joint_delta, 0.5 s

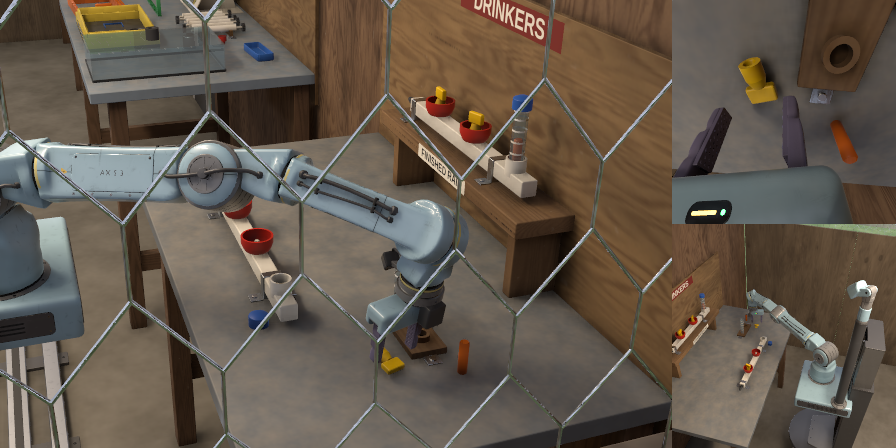R joints 31 77 -28 27 -1 105 -4, 632 -405 44, -5 16 -99, 96 29 -1, 56. Torso joints 497. Base. Camera 151 -1421 787, 30 84 -44, 94 -33 1

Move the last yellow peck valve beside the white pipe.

R491492511572527423505488 B500500500
